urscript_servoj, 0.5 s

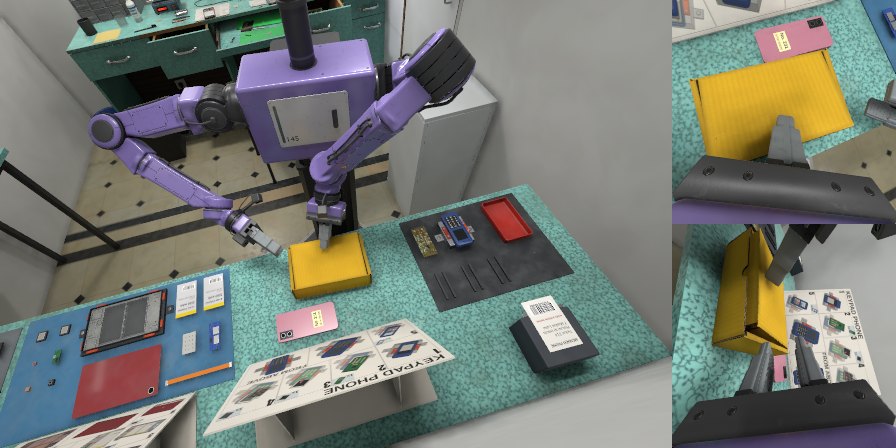R joints 6 91 127 140 -101 17 67, 372 -142 107, 59 76 -28, 31 10 95, 31. L joints 129 5 50 134 43 57 107, 364 -7 99, 49 -18 -85, -34 -94 1, 0. Torso joints 795. Base. Camera 806 65 821, -57 -4 -82, 7 99 -10
servoj([0.0963, 1.5846, 2.2180, 2.4501, -1.7648, 0.2980, 1.1610]) # right
rq_move(171) # right
servoj([2.2574, 0.0833, 0.8744, 2.3417, 0.7518, 0.9868, 1.8588]) # left
rq_move(255) # left
set_torso([0.795])
set_base([0.000, 0.000, 0.0000])

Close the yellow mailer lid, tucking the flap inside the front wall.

servoj([0.0964, 1.5844, 2.2180, 2.4498, -1.7658, 0.2978, 1.1620]) # right
servoj([2.1999, 0.0472, 0.8456, 2.3260, 0.6695, 1.0081, 1.9131]) # left
